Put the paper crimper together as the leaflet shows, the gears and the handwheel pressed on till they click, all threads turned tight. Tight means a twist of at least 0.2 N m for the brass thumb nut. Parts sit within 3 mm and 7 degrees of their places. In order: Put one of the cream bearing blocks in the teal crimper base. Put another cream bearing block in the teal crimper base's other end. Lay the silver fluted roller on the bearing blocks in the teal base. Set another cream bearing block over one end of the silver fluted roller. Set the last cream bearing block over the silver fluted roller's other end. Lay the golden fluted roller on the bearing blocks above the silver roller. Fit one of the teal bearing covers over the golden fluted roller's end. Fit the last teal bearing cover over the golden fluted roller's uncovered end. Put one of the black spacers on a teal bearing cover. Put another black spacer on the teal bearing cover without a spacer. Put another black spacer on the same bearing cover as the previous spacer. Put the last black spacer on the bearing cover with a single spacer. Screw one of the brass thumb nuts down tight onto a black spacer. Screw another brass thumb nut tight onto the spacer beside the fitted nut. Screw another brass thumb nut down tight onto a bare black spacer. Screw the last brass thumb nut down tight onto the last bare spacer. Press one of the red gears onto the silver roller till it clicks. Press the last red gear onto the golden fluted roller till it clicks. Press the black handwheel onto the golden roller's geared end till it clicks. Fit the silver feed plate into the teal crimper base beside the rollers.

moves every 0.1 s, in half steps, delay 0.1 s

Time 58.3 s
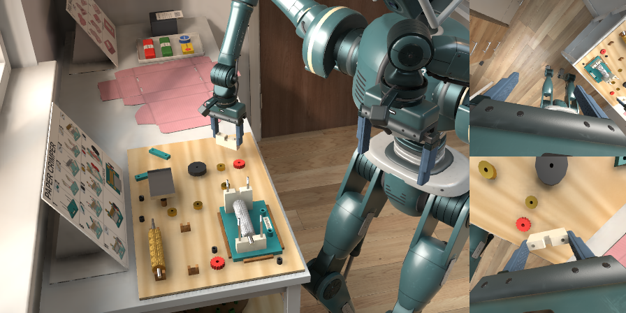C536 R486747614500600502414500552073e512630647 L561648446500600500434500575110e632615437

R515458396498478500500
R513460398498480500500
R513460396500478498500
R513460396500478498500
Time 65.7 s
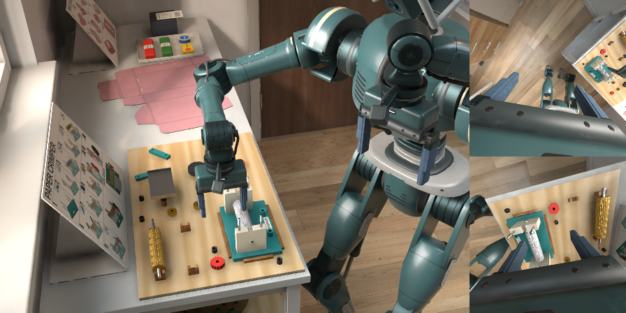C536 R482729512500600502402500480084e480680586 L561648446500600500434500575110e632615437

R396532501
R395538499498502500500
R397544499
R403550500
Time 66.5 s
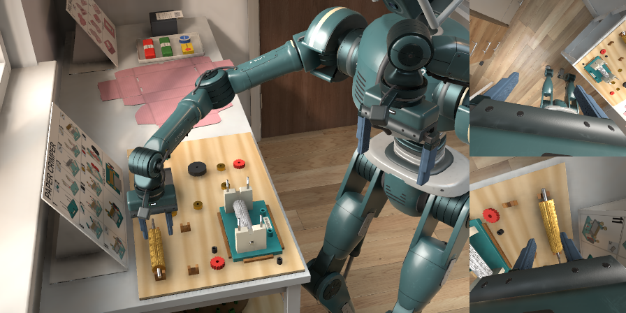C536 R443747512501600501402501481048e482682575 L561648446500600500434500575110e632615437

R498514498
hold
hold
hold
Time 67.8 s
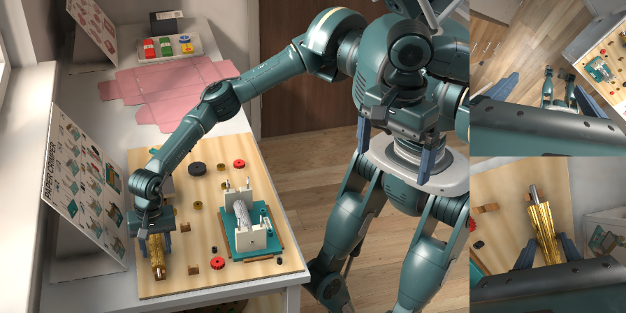C536 R442761512500600501402500481048e485687570 L561648446500600500434500575110e632615437

R500500500500498500472
hold
hold
hold
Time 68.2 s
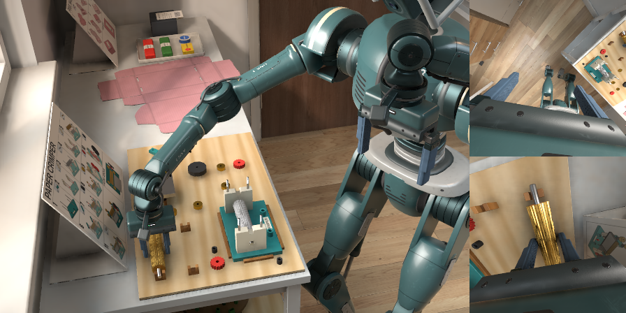C536 R442761512500600501402500480039e485687570 L561648446500600500434500575110e632615437

hold
hold
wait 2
R504476502
R513454505
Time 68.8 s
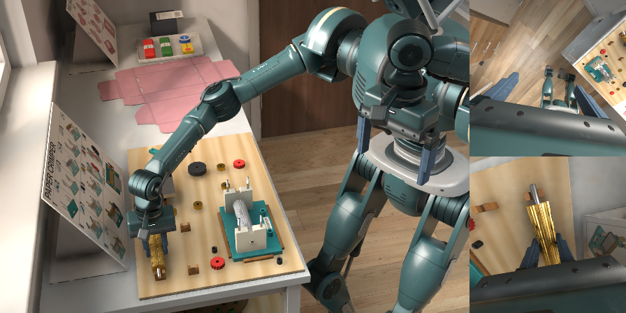C536 R442761512500600501402500480032e485687570 L561648446500600500434500575110e632615437

R533436511
R560432520
R575434526500502500500
R582440530
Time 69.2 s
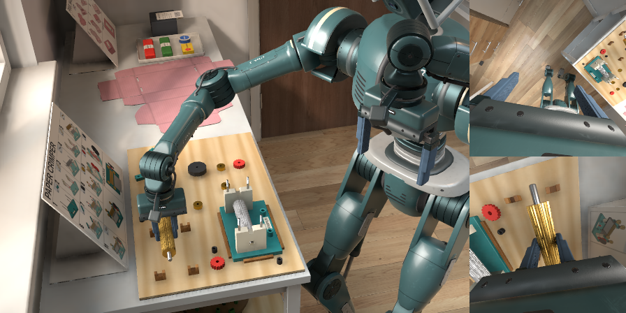C536 R451748515499600501402500480032e481683581 L561648446500600500434500575110e632615437

R586444529
R588444529
R588446529
R588450529
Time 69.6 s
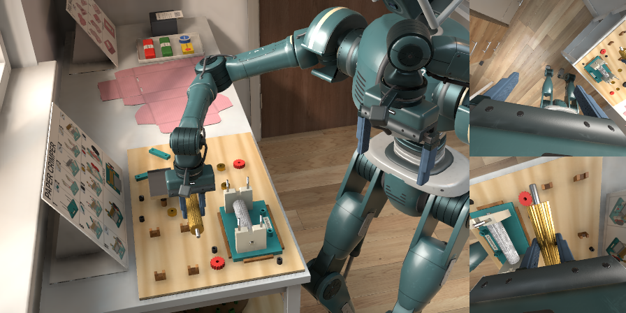C536 R469737521499600501402499481032e480680594 L561648446500600500434500575110e632615437

R588454529
R590460531
R592478531
R588502529
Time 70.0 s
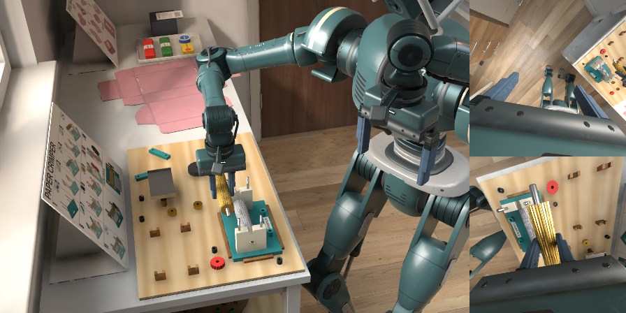C536 R487728528499600501402499481032e480678602 L561648446500600500434500575110e632615437

R556538518
R523562508
R506556501
R502536500
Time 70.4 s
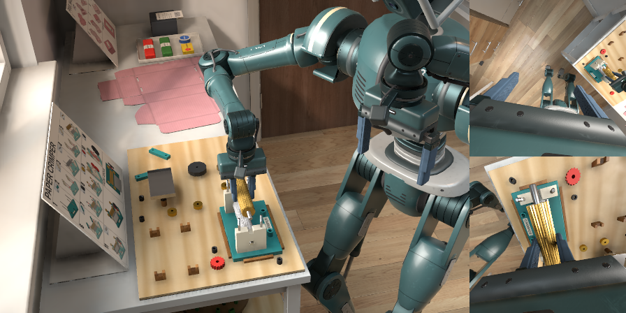C536 R497737532500600502402500481032e482681604 L561648446500600500434500575110e632615437

R500514498
hold
R500498500
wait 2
R500502500496500500500
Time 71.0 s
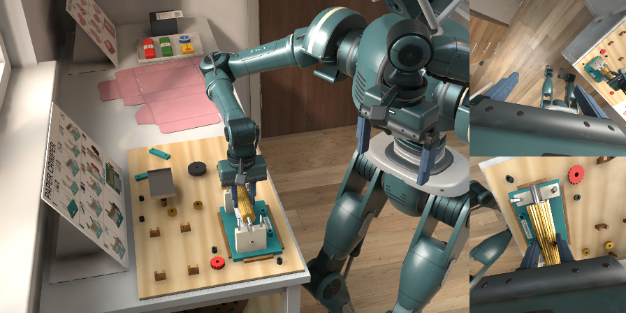C536 R497740532500600501402500481032e483683605 L561648446500600500434500575110e632615437

R500504498494500499500
R500506500
R500508500
R500510500
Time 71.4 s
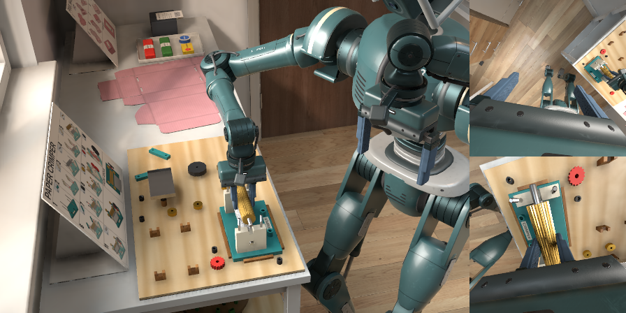C536 R497741531501600498402500481032e483683606 L561648446500600500434500575110e632615437

R500510500
R500510500
R500510500
R502510500
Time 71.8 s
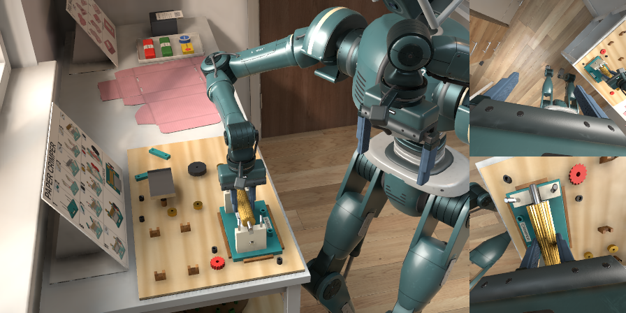C536 R497744531501600499402500481032e483684606 L561648446500600500434500575110e632615437

R502510500
R500510500
R500508500
R500506500
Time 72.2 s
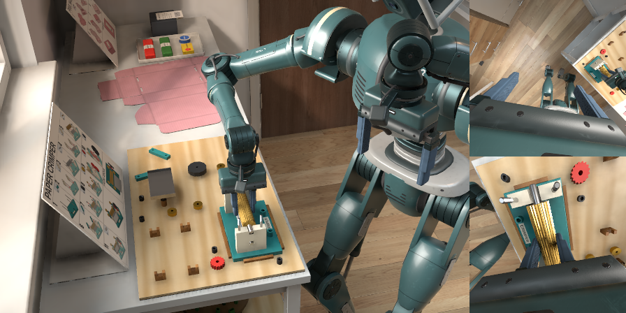C536 R497747531501600499402500481032e484685606 L561648446500600500434500575110e632615437

hold
hold
R500498500500500500500
hold
hold
hold
R500500500500500500511
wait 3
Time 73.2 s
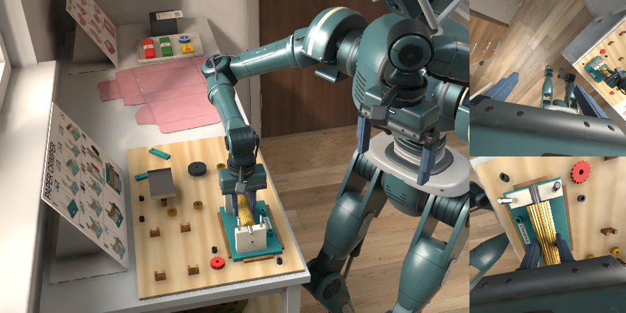C536 R497747531501600499402500481032e484685606 L561648446500600500434500575110e632615437

hold
hold
hold
hold
R498474502498498500500
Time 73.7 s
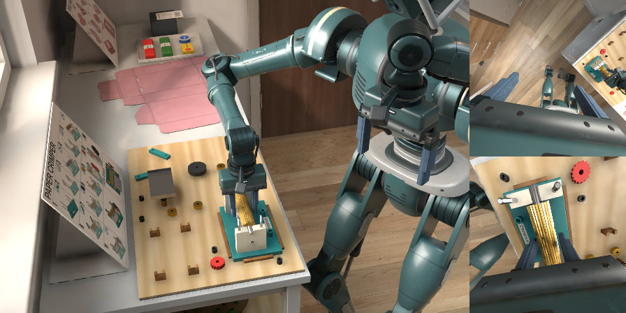C536 R497747531501600499402500481043e484685606 L561648446500600500434500575110e632615437

R495446507498498500540
R484422516500496500540
R469418529502494500540
R447432548500494500534
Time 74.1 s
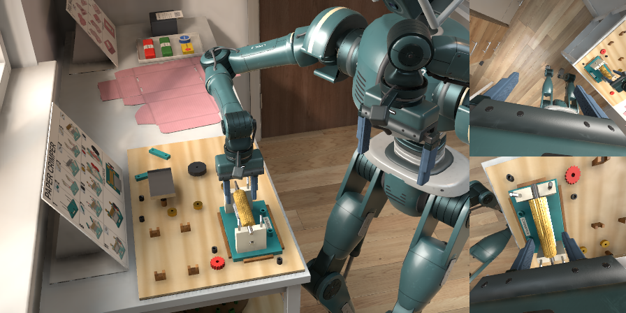C536 R495735534500600498402500479059e483681608 L561648446500600500434500575110e632615437

R432458561500494500500
R423482570502492500500
R421502573502492500500
R419516573500494500500
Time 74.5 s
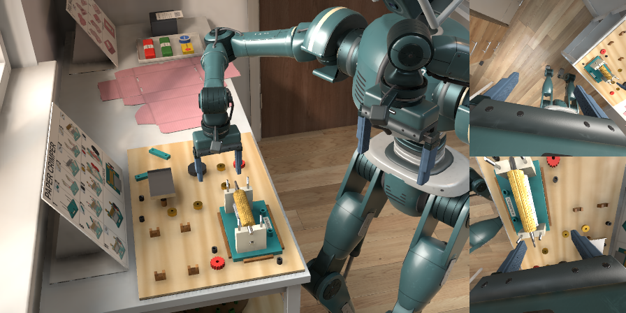C536 R480727547500600499404500473088e485673620 L561648446500600500434500575110e632615437

R421524571500494500500
R421530571502492502500
R421532571502492502500
R423534570502492502500
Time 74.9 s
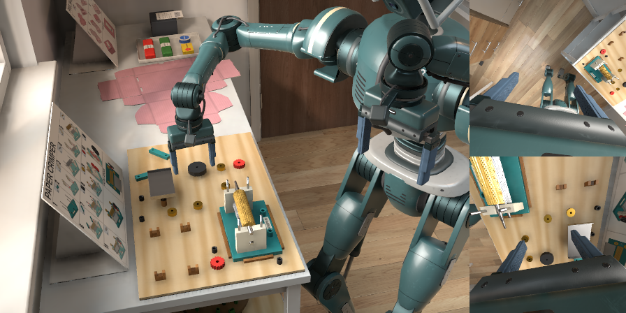C536 R463733561501600500405500468088e490669630 L561648446500600500434500575110e632615437

R421534573500492502500
R423534570500492502500
R423534568500494502500
R423538568502494500500
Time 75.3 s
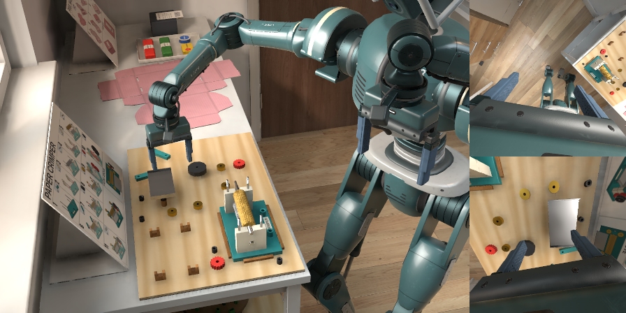C536 R446740576500600500407500463088e492668634 L561648446500600500434500575110e632615437

R425540568502492500500
R428542564500492502500
R437542555500494502500
R456536537
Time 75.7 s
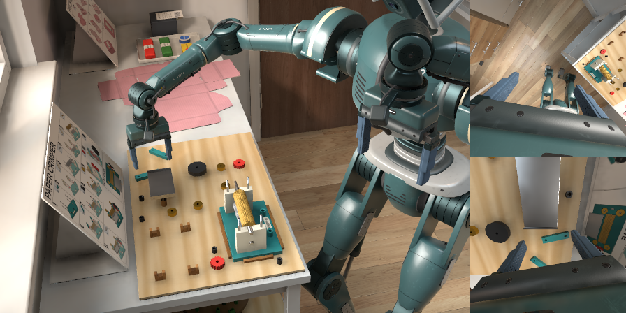C536 R431748590500600500409500459088e491671631 L561648446500600500434500575110e632615437

R476528521e490508483
R491516507
hold
hold
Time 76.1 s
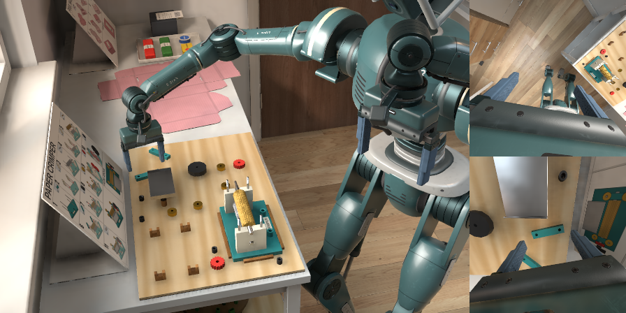C536 R426753594500600501409500458088e489673627 L561648446500600500434500575110e632615437

hold
hold
hold
R500500498
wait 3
R500520500
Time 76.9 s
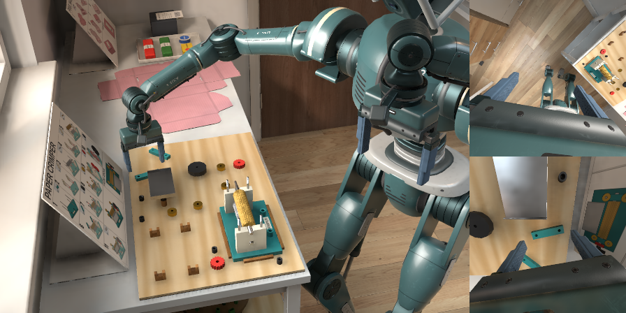C536 R426753594500600501409500458088e489673627 L561648446500600500434500575110e632615437

R500540498
R500546500
R500538500
R500526500
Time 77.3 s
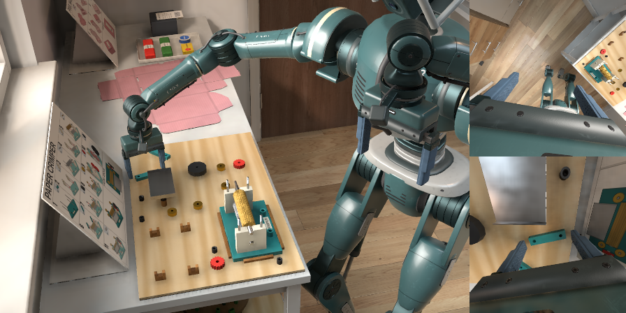C536 R426760594500600501409500458088e488676625 L561648446500600500434500575110e632615437

R500512500
hold
hold
R500500500502500500474
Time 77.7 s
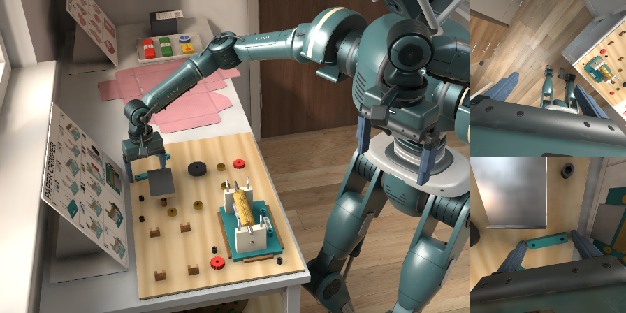C536 R426763594500600501409500458088e488678624 L561648446500600500434500575110e632615437

hold
hold
hold
hold
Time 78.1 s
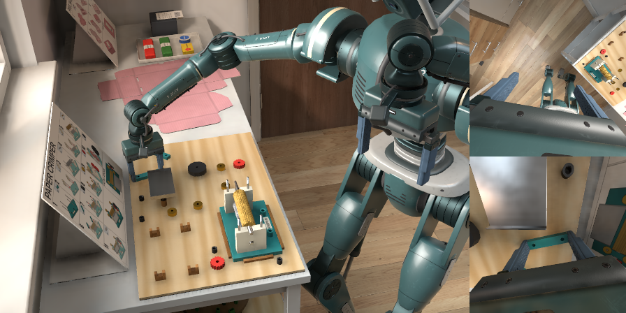C536 R426763594500600501409500458074e488678623 L561648446500600500434500575110e632615437

hold
R500476502
R502450500
R511426491
R528420481498504500500
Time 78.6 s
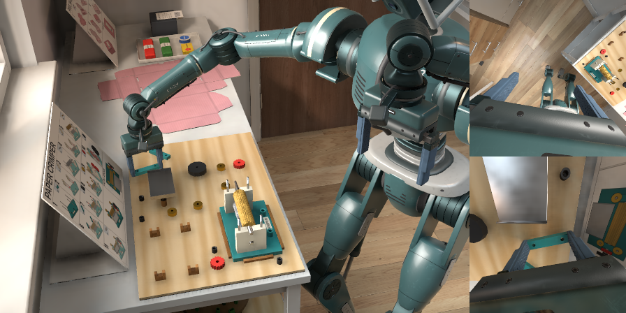C536 R426756594500600502409500458074e488675625 L561648446500600500434500575110e632615437

R549428467498506500500
R568442455500508500500
R579454445500508500500
R583462443500510498500
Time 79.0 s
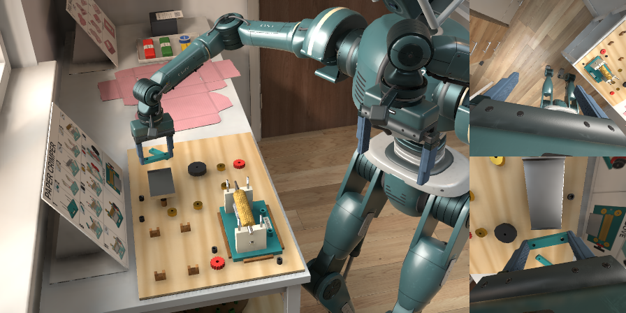C536 R438742586499600501408499462074e492668633 L561648446500600500434500575110e632615437

R586468441500510498500
R586474441500510498500
R586476441500508498500
R586478441500508498500
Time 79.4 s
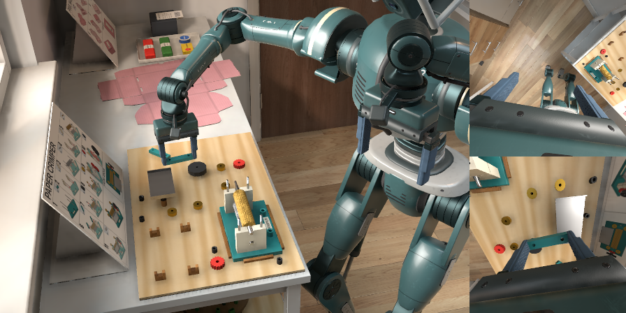C536 R456736574499600501405500469074e494665637 L561648446500600500434500575110e632615437

R586480441500510498500
R586482441500510500500
R586482441500508500500
R586486441500508498500
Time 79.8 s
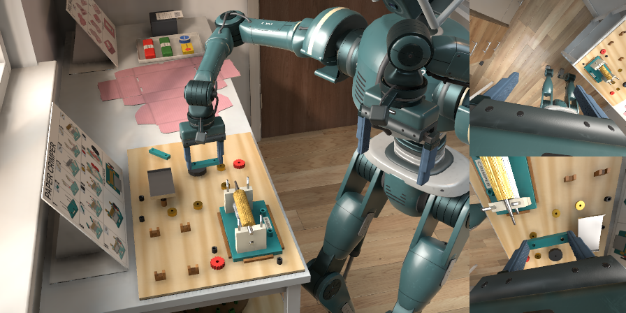C536 R474731562499600501403499475074e492667634 L561648446500600500434500575110e632615437

R583490443500508498500e476518460
R575496450500508500500
R555504464
R532512479
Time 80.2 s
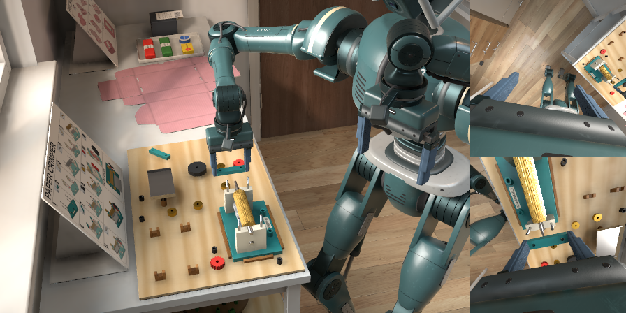C536 R489730552499600501402499480074e488671626 L561648446500600500434500575110e632615437

R513510491
R504504498
hold
hold
hold
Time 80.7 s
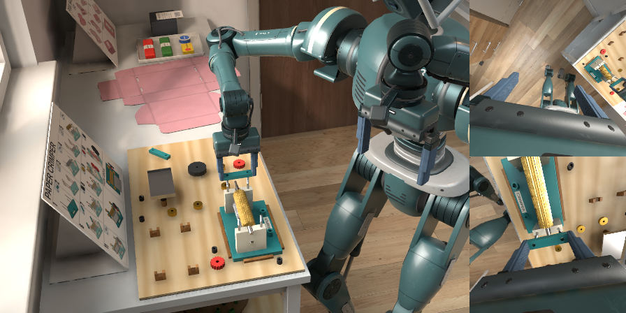C536 R493731549499600501402500480074e487673623 L561648446500600500434500575110e632615437

hold
hold
R498500502
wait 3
R500502500
R500506500498502498500
R500510500
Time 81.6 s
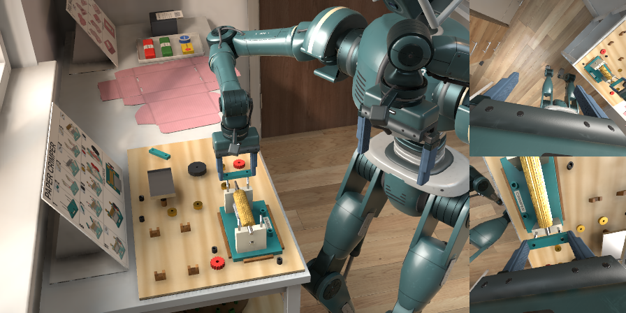C536 R493732550499600501402500480074e487673624 L561648446500600500434500575110e632615437

R500510500500500500500
R500510498
R502512500
R500512500
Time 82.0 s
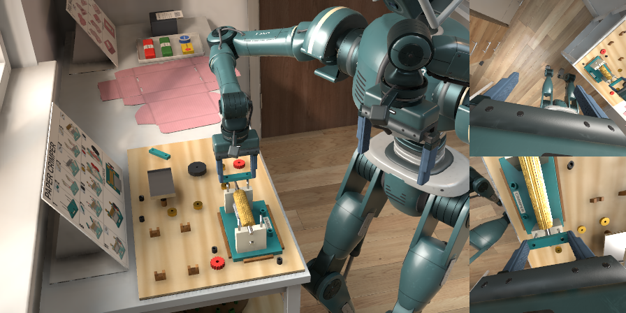C536 R493734549500600501402500481074e487674624 L561648446500600500434500575110e632615437

R500512500
R500512500
R500510500
R500510500
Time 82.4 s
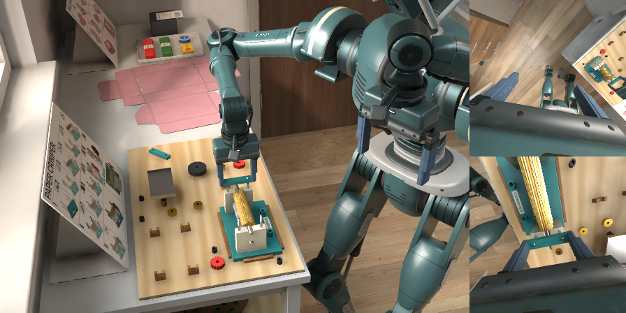C536 R493736549500600501402500481074e487675624 L561648446500600500434500575110e632615437

R500510500
R500512500
R500514500
R500518500
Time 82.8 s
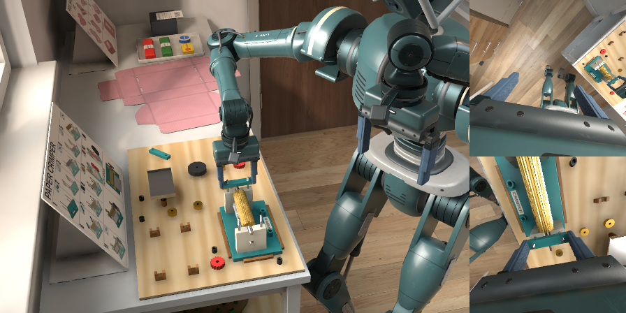C536 R493738550500600501402500481074e487675623 L561648446500600500434500575110e632615437

R500500500
hold
hold
hold
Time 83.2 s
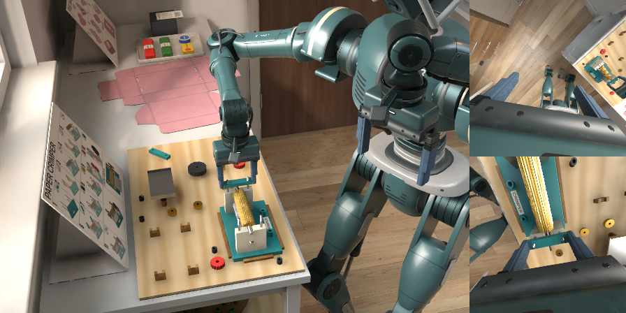C536 R493738549500600501402500481074e487675623 L561648446500600500434500575110e632615437

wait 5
R500500500
hold
R502502500
R502504498
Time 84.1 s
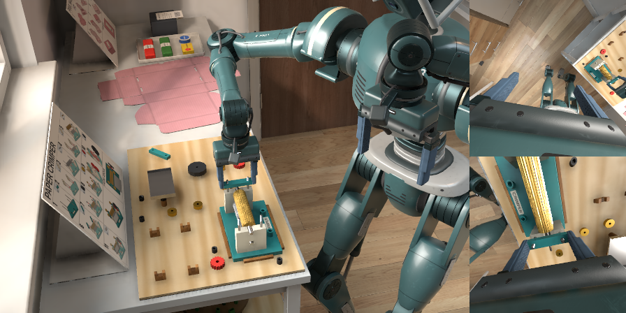C536 R493738549500600501402500481074e487675623 L561648446500600500434500575110e632615437

R500508498
R500510500
R500510500
R500510500
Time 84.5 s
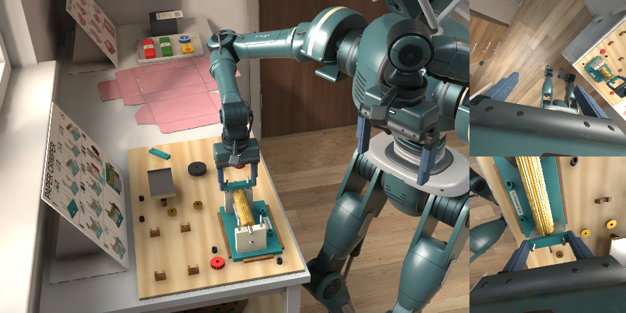C536 R493740549500600501402500481074e487676623 L561648446500600500434500575110e632615437

R500512500
R500512500
R500508500
hold
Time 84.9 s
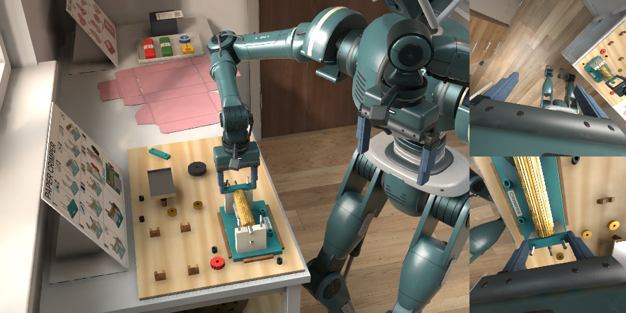C536 R493742549500600501402500481074e487677623 L561648446500600500434500575110e632615437

hold
R500502500500500500511
hold
hold
hold
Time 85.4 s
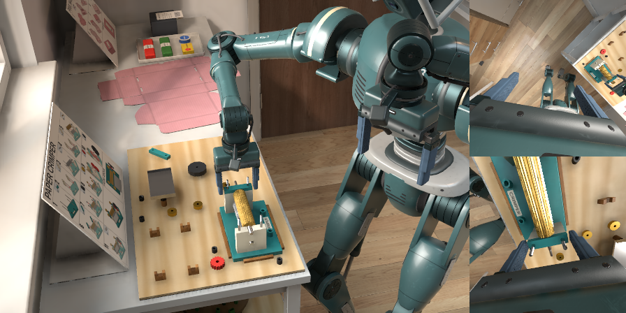C536 R493743549500600501402500481085e487677623 L561648446500600500434500575110e632615437

hold
hold
R500474500
R498448502500500500503
R488432515500504500500
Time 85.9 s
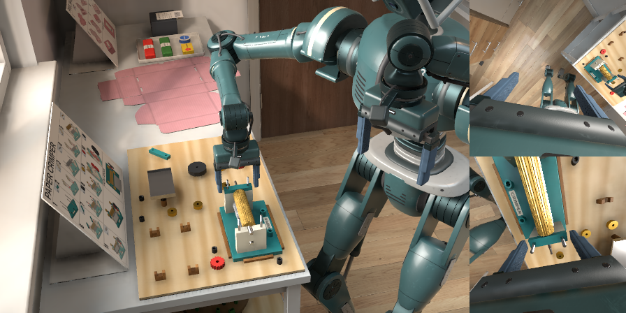C536 R493741549500600501402500481085e487676623 L561648446500600500434500575110e632615437

R473434533500510500500
R453454555500518500500
R441486573500522498500
R432506582500526498500
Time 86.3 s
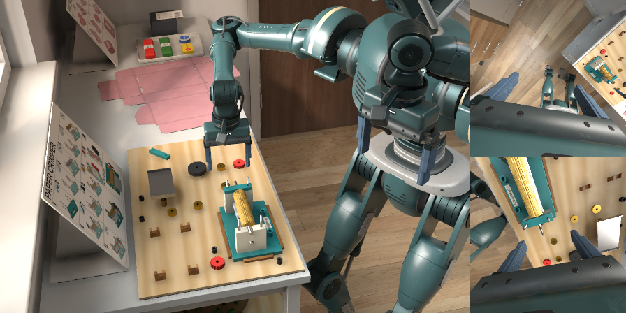C536 R486728558500600501400500490088e490669630 L561648446500600500434500575110e632615437

R432516582500526500500
R432522582500526502500
R432526582500526500500
R432526582500526500500
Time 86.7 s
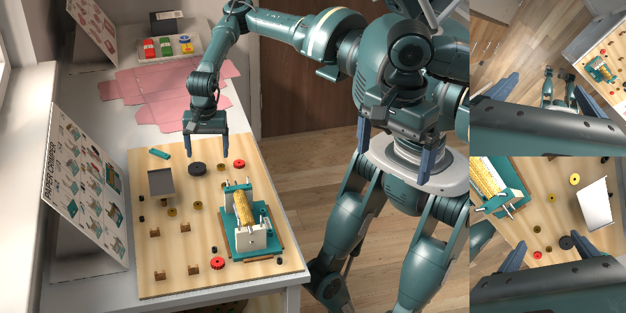C536 R472732575500600500400500509088e498661642 L561648446500600500434500575110e632615437

R434528581502526500500
R434530581502526500500
R434530579500526500500
R434530579500526502500
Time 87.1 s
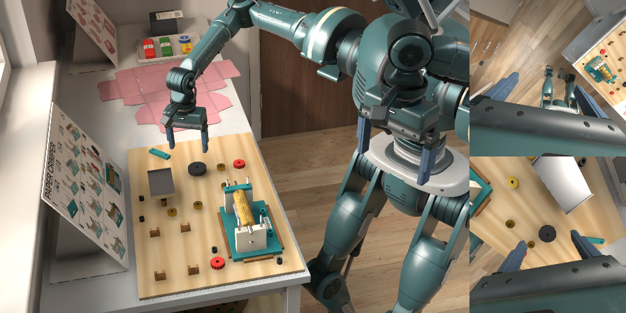C536 R457738592501600501404501528088e502657645 L561648446500600500434500575110e632615437

R434532579500526502500
R434534579500526502500
R436536577500526500500
R439538571502526500500
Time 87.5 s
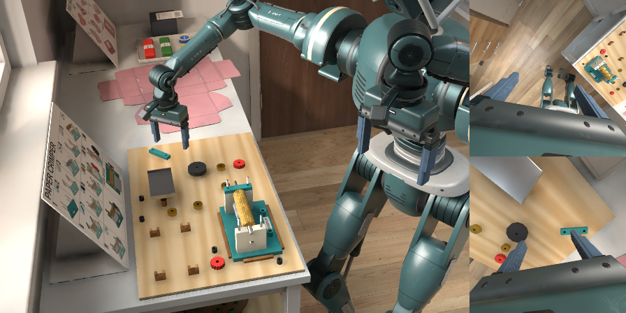C536 R443745609501600500411501546088e501658645 L561648446500600500434500575110e632615437

R446538564502524500500
R463534546500514502500
R480526524
R491516509
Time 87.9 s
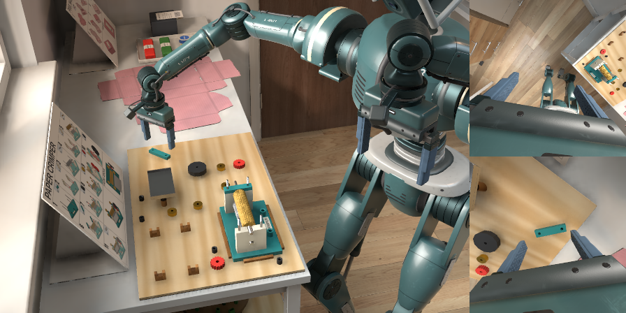C536 R433752620501600500418501558088e497664641 L561648446500600500434500575110e632615437

hold
hold
hold
hold
R500520500
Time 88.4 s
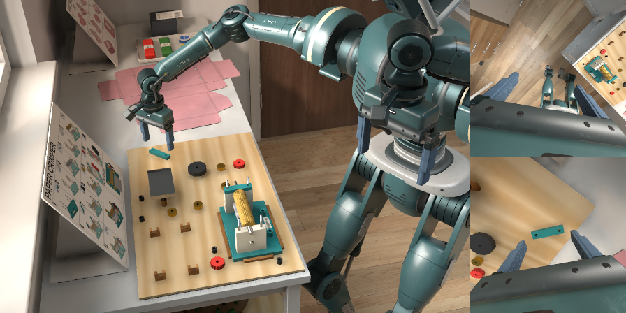C536 R433753621501600501418500557088e497665640 L561648446500600500434500575110e632615437

R500538500502500500500
R502546500
R500536500
R500524500
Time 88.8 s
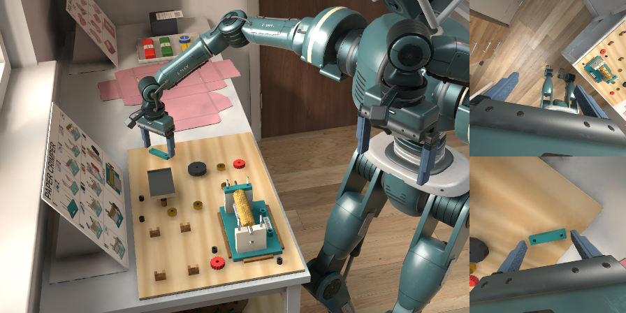C536 R433761621501600501418500557088e496668638 L561648446500600500434500575110e632615437

R500510500
hold
R500500500
R500500500500500500475
hold
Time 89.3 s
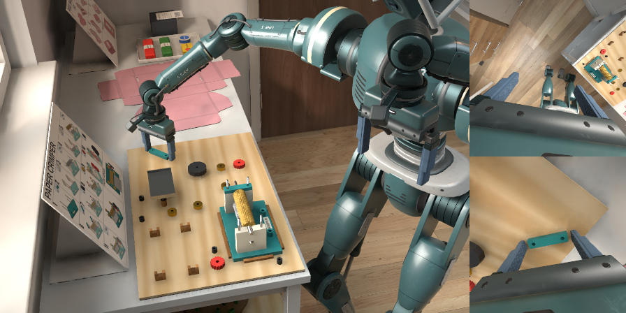C536 R433763621501600501418500557088e495670637 L561648446500600500434500575110e632615437

hold
hold
hold
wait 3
R507480487
